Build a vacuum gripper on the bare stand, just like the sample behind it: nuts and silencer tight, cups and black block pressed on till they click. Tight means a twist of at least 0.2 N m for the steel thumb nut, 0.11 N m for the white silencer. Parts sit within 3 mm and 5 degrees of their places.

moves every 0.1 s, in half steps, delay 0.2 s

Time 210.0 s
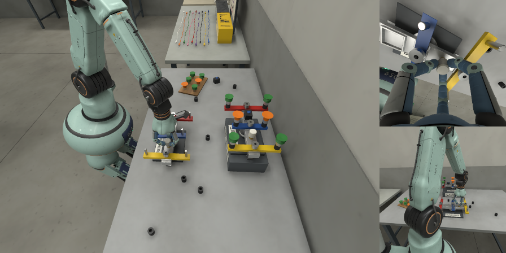C546 R471656377500600500478500403020t500482646i516509646m485509646e427528413

R500498500500552500500
R500498500500552500500
R501498498500552500500i479490488m518487488
R501498498500552500500
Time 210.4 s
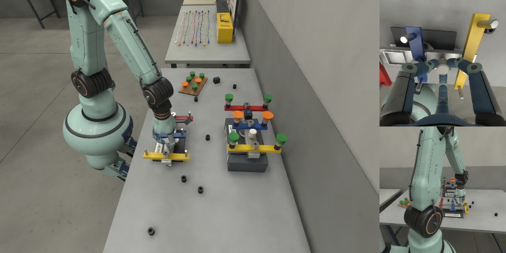C546 R471656377500600500445500416020t500482646i517508646m486510646e427528413

R501498498500552500500i478492488m516485488
R501498498500550500500
R501498498500538500500i476494488m515483489
R501498498500524500500
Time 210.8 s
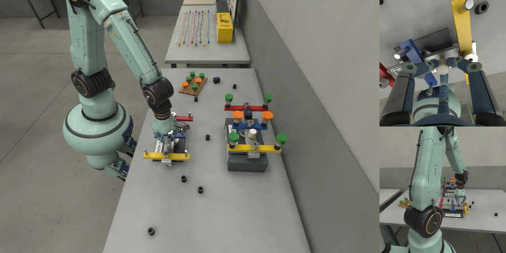C546 R471656377500600500415500447020t500482646i518506646m487511646e427528413

R501498498500518500500i476496488m514481488
R500500500500500500500
hold
Ri475497488m513479488
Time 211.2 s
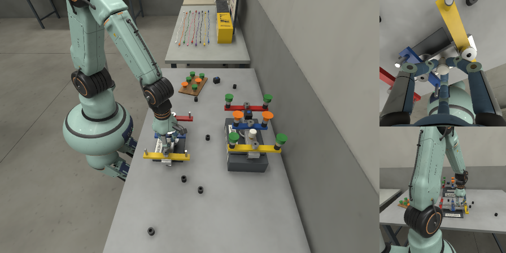C546 R471656377500600500410500457020t500482646i518506645m487512646e427528413

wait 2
Rt501515493i476497488m514480488
Rt500507497i489497495m506490495
Rt500499500i500500501m500500501
R500498500t500498500i502501500m498501500
Rt500497500i502502500m497501500
hold
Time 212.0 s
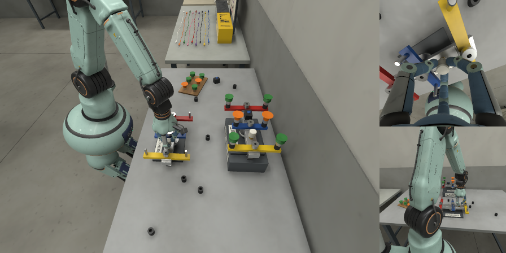C546 R471656377500600500411500455023t500480646i519506646m486513647e427528413

R500494500
R500472500i500501500m498500500
R501448498498496499500i499502500m498499500
R506426489498472499500i499503500m498499500
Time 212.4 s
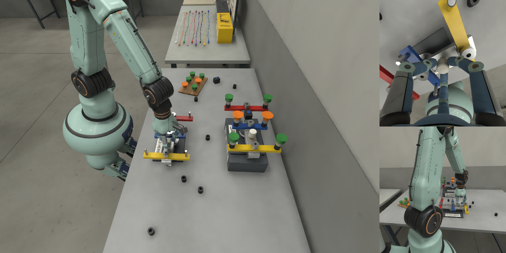C546 R471653377500600500410500456027t500478646i520507646m484513646e425527414

R511418478500446500500m498499500
R517442467502428501500t500500501i500502501
R522476461500416503500
R523500459499412502500
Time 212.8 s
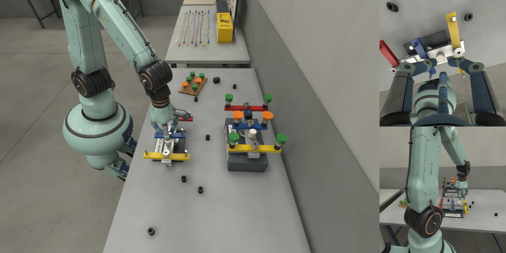C546 R474638373500600500432500427028t500478646i519510646m481512646e419524418

R522512461500410500500
R522520461500410500500
R523526459498410499500
R523532459498412499500
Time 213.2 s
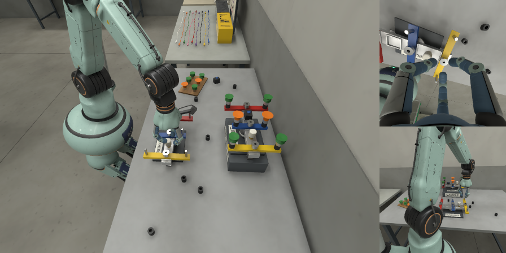C546 R478639365500600500485500401028t500478647i520511647m481512646e424526413

R522536461498412499500
R521540463500410500500
R521544463500412500500t500499500
R522548461498412499500
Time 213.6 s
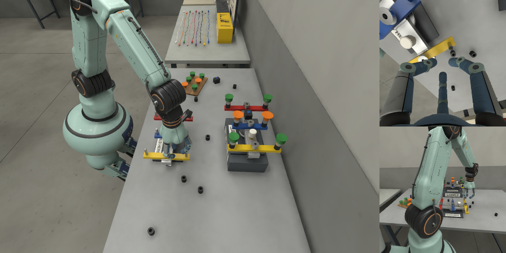C546 R483648355500600501557501418028t500478647i519511647m481512646e433533403

R521550463498418499500
R517548470497430500500
R513544475498444499500
R508538484498460499500
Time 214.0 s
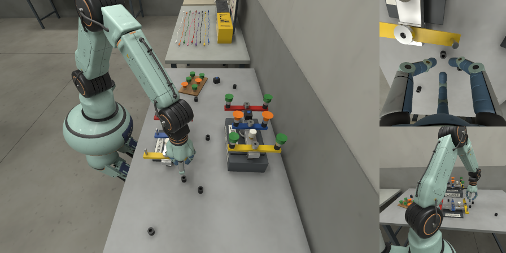C546 R487658348500600501592501461029t500477647i519511647m481512646e439538397

R505530491498478499500
R503514497500490500500
hold
hold
